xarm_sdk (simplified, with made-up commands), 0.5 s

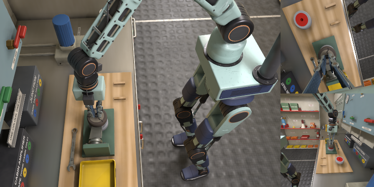R 543 130 118, -1 0 -100, -99 17 1, 12. Base. Camera 480 681 1010, -10 -56 -82, -98 18 0
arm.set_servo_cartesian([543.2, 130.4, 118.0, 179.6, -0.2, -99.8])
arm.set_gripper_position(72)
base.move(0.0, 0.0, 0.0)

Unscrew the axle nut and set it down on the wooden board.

arm.set_servo_cartesian([543.1, 130.4, 120.0, 179.7, 0.5, -42.9])
arm.set_gripper_position(0)
